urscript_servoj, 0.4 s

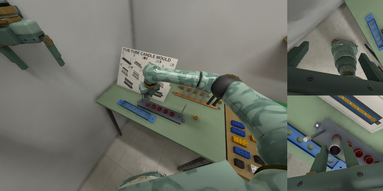R joints 78 29 -82 91 94 -100 86, 542 -131 917, 21 0 -98, 10 -99 2, 32. L joints 123 41 -97 80 155 -131 87, 523 272 1201, 0 1 -100, 0 -100 -1, 110. Torso joints 343. Base. Camera 142 -16 1378, 66 -14 -74, -21 -98 0
servoj([1.3604, 0.5104, -1.4345, 1.5903, 1.6398, -1.7450, 1.5079]) # right
rq_move(181) # right
servoj([2.1476, 0.7205, -1.6951, 1.3916, 2.7074, -2.2848, 1.5180]) # left
rq_move(0) # left
set_torso([0.343])
set_base([0.000, 0.000, 0.0000])

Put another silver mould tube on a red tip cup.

servoj([1.3719, 0.5119, -1.4323, 1.5947, 1.6605, -1.7580, 1.5138]) # right
rq_move(169) # right
servoj([2.1470, 0.7210, -1.6949, 1.3926, 2.7066, -2.2840, 1.5178]) # left
set_base([0.000, 0.000, 0.0002])
